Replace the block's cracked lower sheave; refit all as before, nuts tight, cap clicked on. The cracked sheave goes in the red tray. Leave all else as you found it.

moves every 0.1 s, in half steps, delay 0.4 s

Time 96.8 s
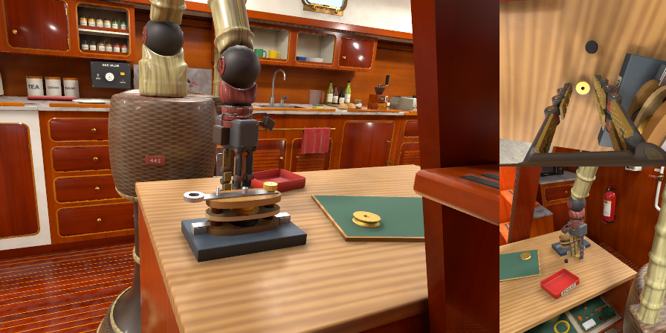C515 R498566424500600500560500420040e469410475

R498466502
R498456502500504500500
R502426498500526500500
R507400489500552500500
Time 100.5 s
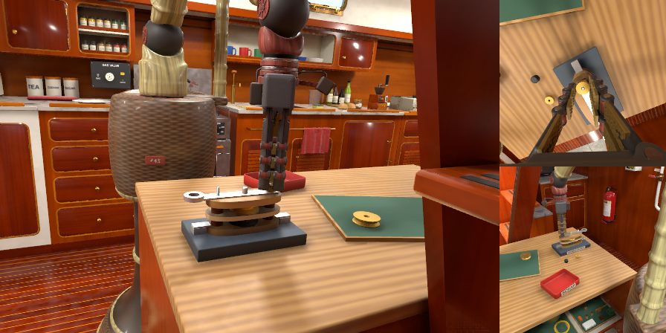C515 R516544399500600500509500400024e473412472

R498496502500378500500
R498496502500378502500
R498496502500378502500
R498496502500378502500
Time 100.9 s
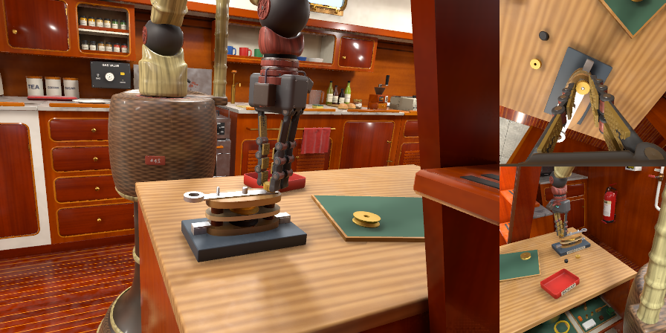C515 R516544399500600500583500445024e473412472

R498496502500378502500
R498496502500378502500
R498496502500378502500
R498496502500378502500
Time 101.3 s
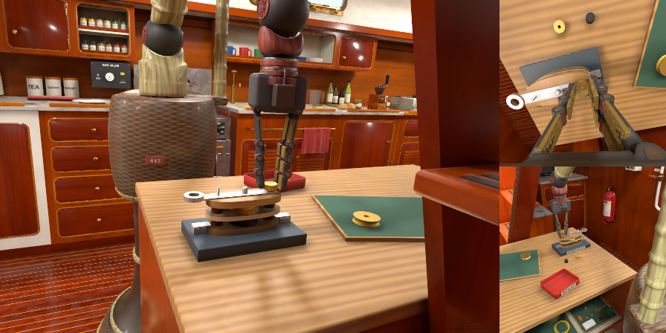C515 R516544399500600500595500531024e473412472

R498496502500378500500
R499496504500378500500
R499496504500378500500
R499496504500378500500
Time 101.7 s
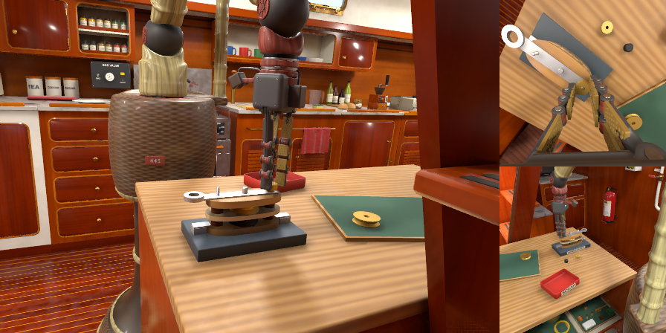C515 R516544399500600500535500594024e473412472

R499496504500378502500
R499496504500378502500
R499496504502378502500
R499496504502380502500
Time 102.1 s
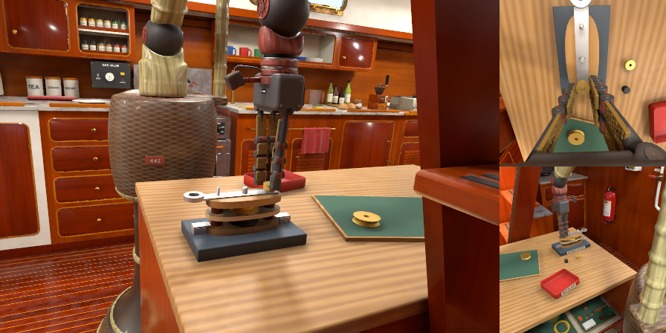C515 R516544398500600500449500586024e473412472

R499496504502388500510
R499496504500428500500
R498496502500472500500
hold
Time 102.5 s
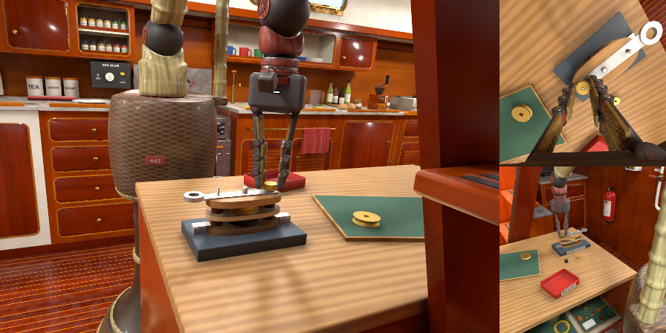C515 R516544398500600500401500513024e473412472

hold
R496496503
R496496503500510500500
R496496503500550500500
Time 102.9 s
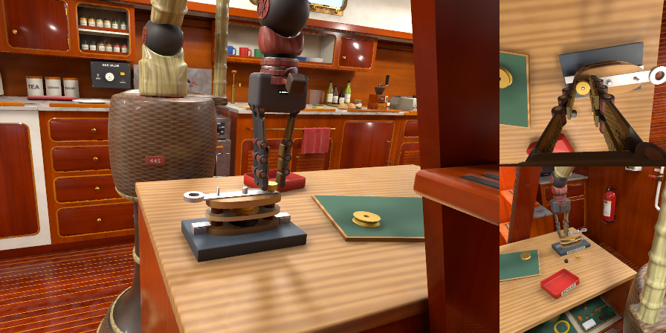C515 R516544399500600500405500470026e473412472

R496496503500594500500
R498496502500616500500
R498496502500622500500
R498496502498622500500
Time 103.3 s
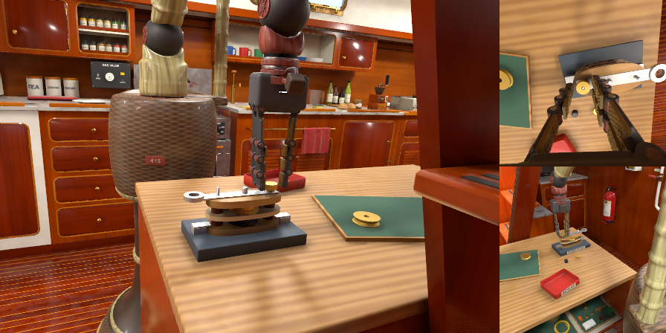C515 R516544399500600500403500477034e473412472

R498496502498622500500
R498496502498622498500
R496496503500622498500
R496496503500622498500
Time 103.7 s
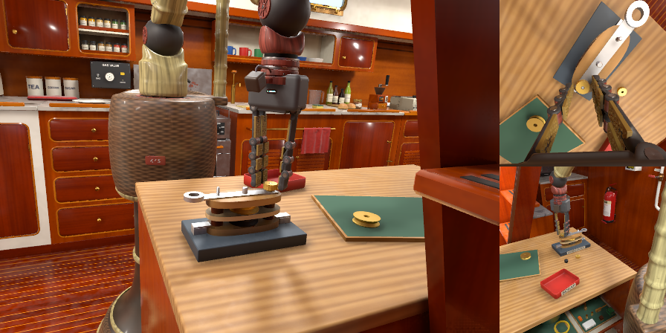C515 R516544399500600500418500558034e473412472

R498496500500622500500
R498496502500622500500
R498496502500622500500
R496496503500622498500
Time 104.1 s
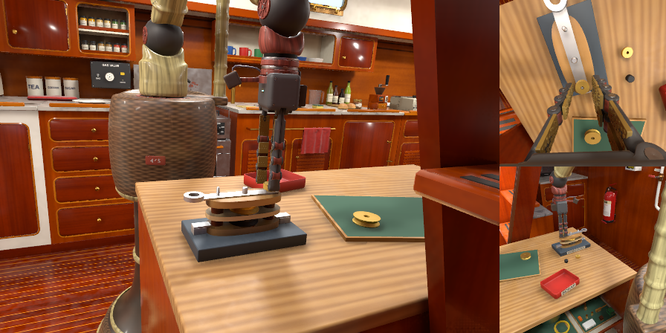C515 R516544399500600500494500600034e473412472

R496496503498620498500
R496496503500620500500
R498496502500622500500
R498496500500622500500
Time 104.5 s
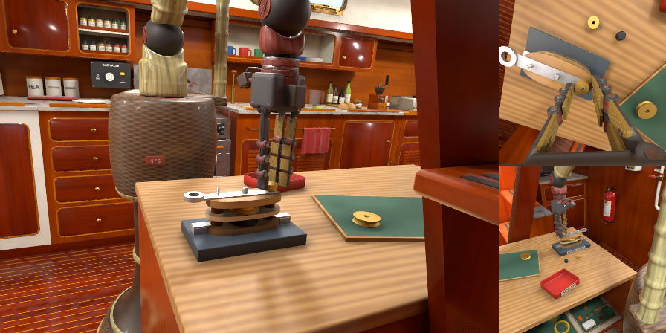C515 R516544399500600500575500567034e473412472

R498496502498622498500
R498496502498622498500
R499496504500622498500
R498496502500622500500
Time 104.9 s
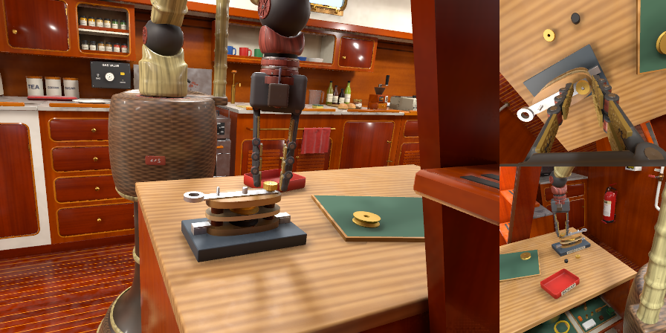C515 R516544399500600500599500484034e473412472

R496496503500622500500
R498496502500622498500
R498496502498622498483
R498496502498622500500
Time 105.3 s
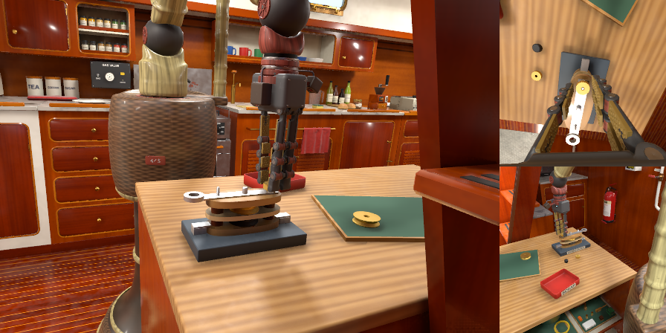C515 R516544399500600500549500413034e473412472

R498496502500612500500
R498496502500570500500
R496496503500528500500
hold
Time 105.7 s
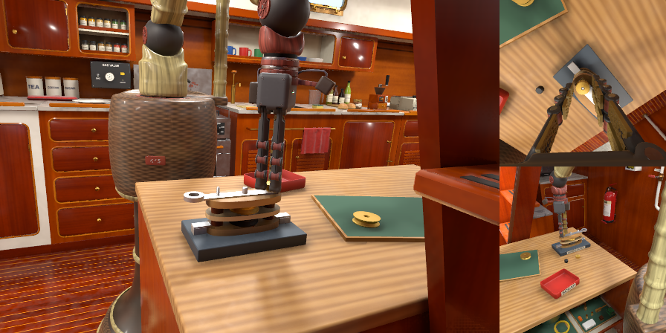C515 R516544399500600500462500408034e473412472

hold
hold
R498496502500498498490
hold
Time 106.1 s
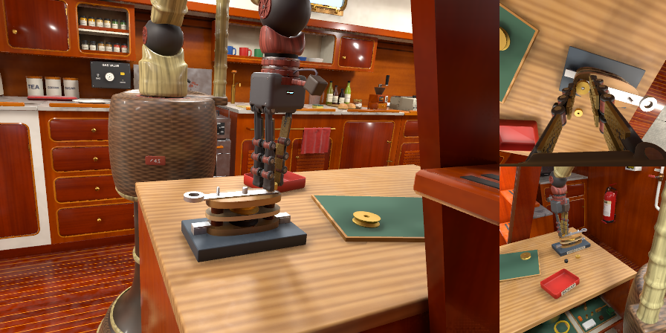C515 R516544399500600500426500432024e473412472

hold
R498496502500450500500
R498496502500400500500
R498496502500380500500
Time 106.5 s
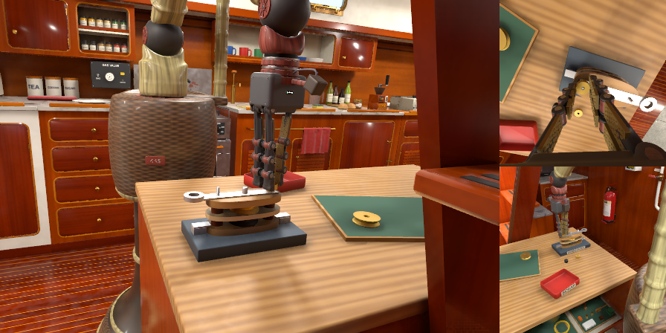C515 R516544399500600500427500432024e473412472

R498496502500380500500
R498496502500378502500
R498496502500378502500
R498496502500378500500
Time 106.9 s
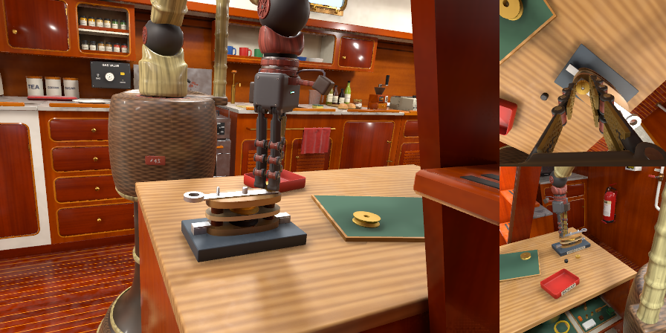C515 R516544399500600500465500406024e473412472

R498496502502378500500
R498496502502378500500
R498496502500378502500
R498496502500378502500
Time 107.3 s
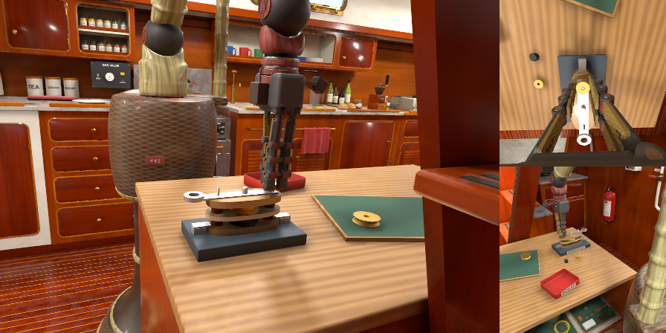C515 R516544399500600499551500414024e473412472

R498496502500378502500
R498496502502378502500
R498496502500378502500
R498496502500378502500
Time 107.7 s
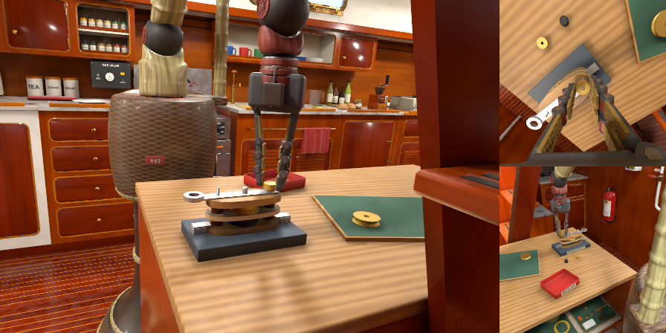C515 R516544399500600499599500487024e473412472

R498496502500378500500
R498496502500378500500
R498496502500378500500
R498496502500378500500
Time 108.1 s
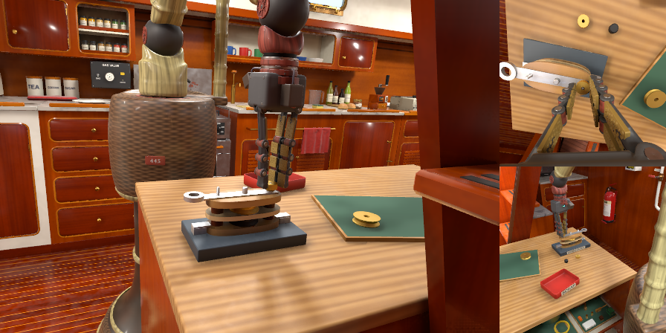C515 R516544399500600500572500569024e473412472

R499496504500378502500
R499496504500380502500
R499496504500380500500
R499496504502378500500
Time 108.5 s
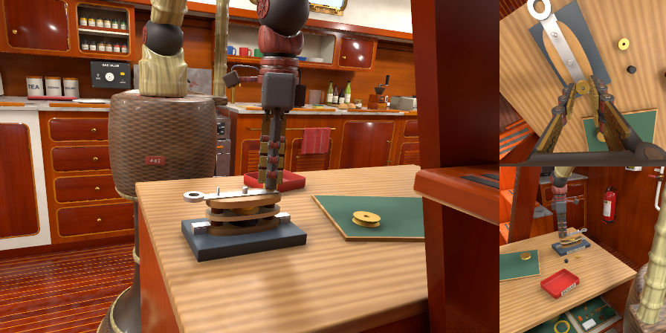C515 R516544398500600500491500600024e473412472

R499496504502378500500
R499496504500378500500
R499496504500386502510
R498496502500428502500
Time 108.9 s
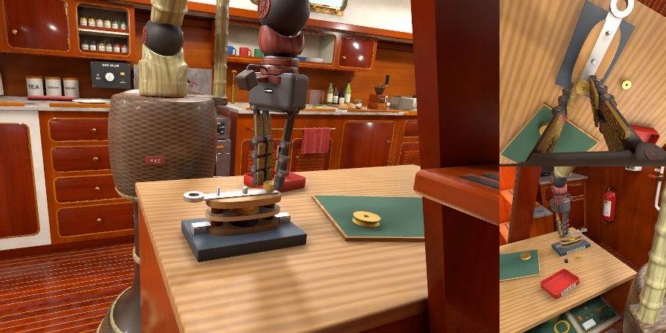C515 R516544398500600500417500556024e473412472

R498496502500472500500
hold
hold
hold
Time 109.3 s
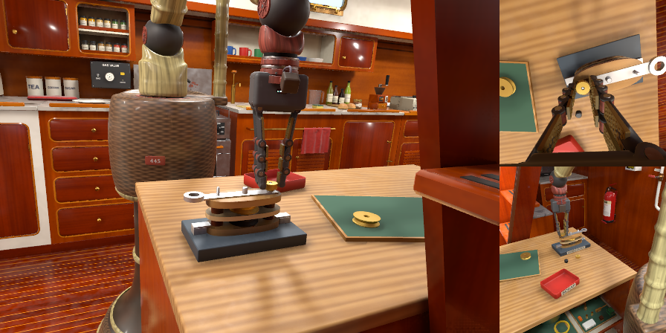C515 R516544399500600500403500476024e473412472

hold
hold
hold
R496496503e508506485
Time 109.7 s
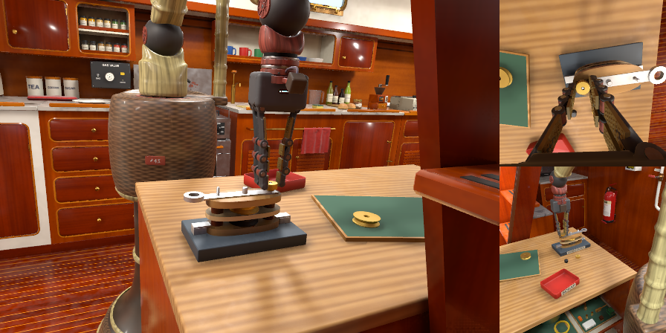C515 R516544399500600500405500470024e473412472

R496496503500508500500
R496496503500550500500
R498496502500596500500
R498496502500618498500
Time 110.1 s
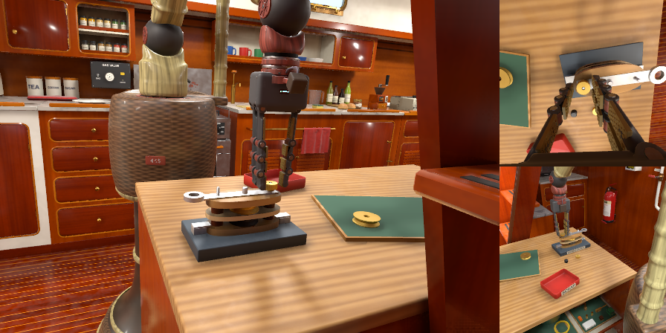C515 R516544399500600500404500471034e473412472

R498496502500620498500
R496496503500622500500
R496496503500622500500
R498496502498622500500
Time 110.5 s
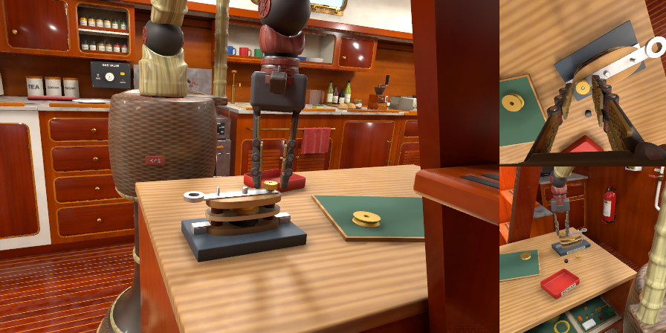C515 R516544399500600500401500517034e473412472

R498496502498622500500
R498496502500622500500
R498496502500622498500
R496496503500620498500
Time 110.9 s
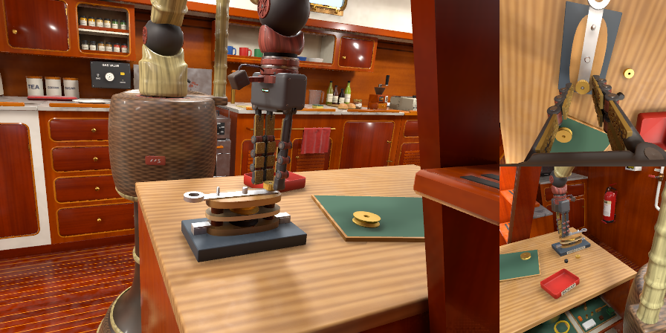C515 R516544399500600500451500587034e473412472

R496496503500620500500
R498496502500622500500
R498496502498622500500
R498496502498622500500
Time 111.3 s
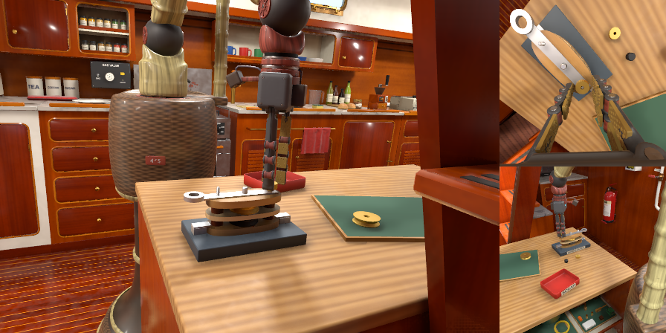C515 R516544399500600500538500592034e473412472

R498496502500622498500
R498496502500622498500
R496496501500622498500
R496496503498622500500
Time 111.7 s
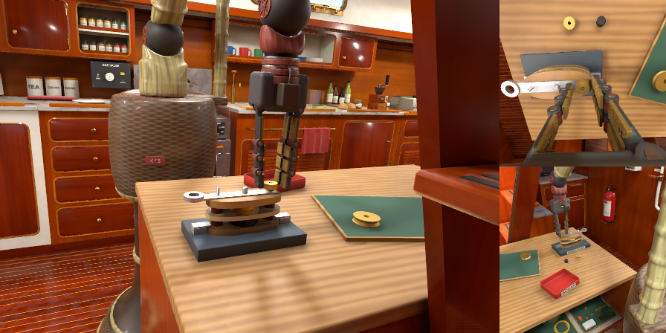C515 R516544399499600500596501528034e473412472

R498496502498622500500
R498496502500620498500
R498496502500620498500
R496496503500622500500
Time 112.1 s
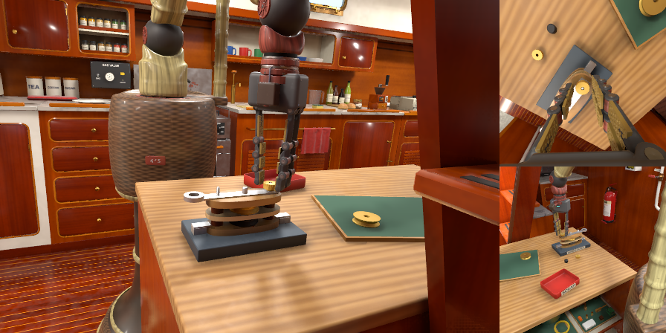C515 R516544399500600500582500442034e473412472

R498496502498622500483
R498496502498622498500
R498496502500614498500
R498494502500572500500
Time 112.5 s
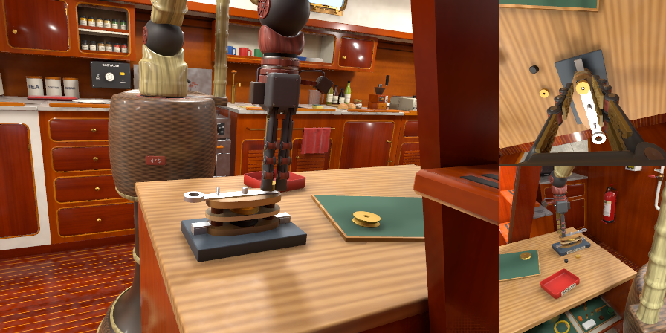C515 R516544399500600500506500400034e473412472

R498496502500526500500
R498496502
hold
R498496502500500500500
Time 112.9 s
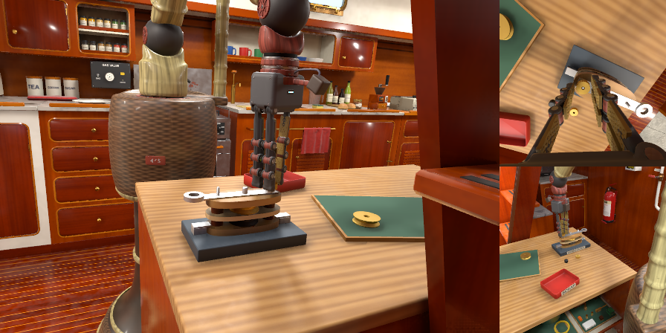C515 R516544399500600500430500428028e472412472

R498496502500500500490
Re507502489
hold
hold
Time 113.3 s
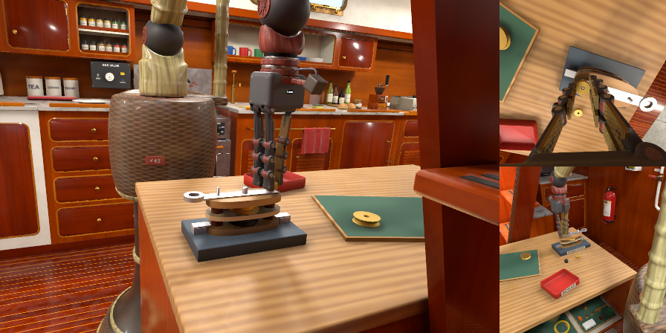C515 R516544399500600500427500432024e473412472

R498496502500450500500
R498496502500400500500
R498496502500380500500
R498496502500380500500
R498496502500378500500
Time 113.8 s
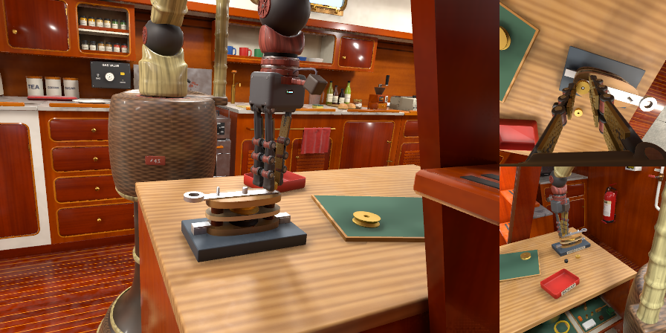C515 R516544399500600500427500432024e473412472

R498496502500378500500
R498496502500378500500
R498496502500378502500
R498496502500378502500
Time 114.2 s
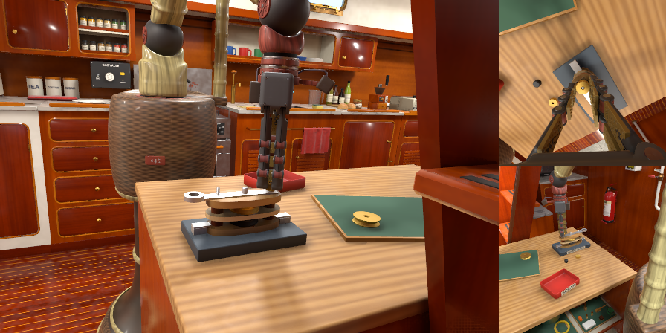C515 R516544399500600500498500400023e473412472

R498496502500378502500
R498496502502378502500
R498496502502378502500
R498496502500378502500
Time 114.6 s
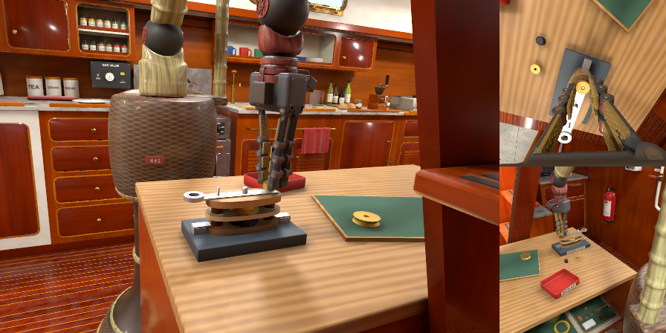C515 R516544399500600499577500436023e473411472

R499496504500378502500
R499496504500378502500
R499496504500378502500
R499496504500378500500
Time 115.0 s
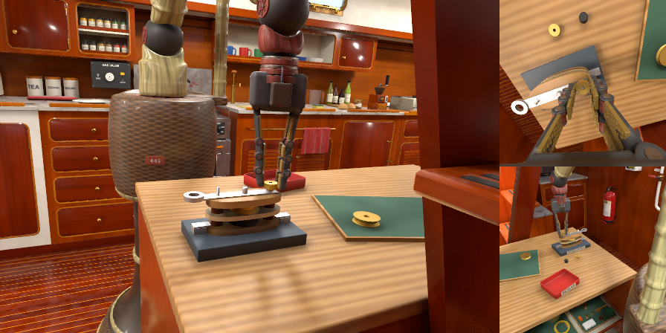C515 R516544399500600500598500520023e473412472

R499496504500378500500
R499496504500378500500
R499496504500378500500
R498496502500378502500
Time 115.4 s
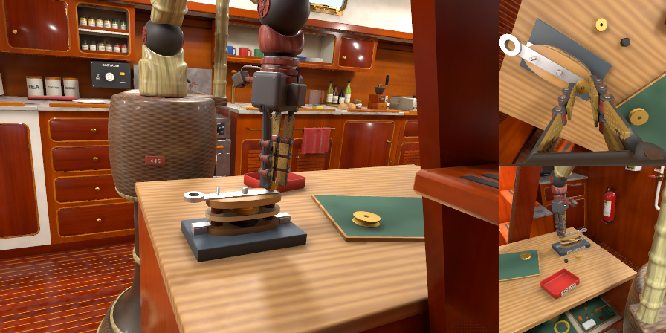C515 R516544398500600500545500589023e473412472

R498496502500378502500
R498496502500378500500
R498496502500378500500
R498496502500378502500
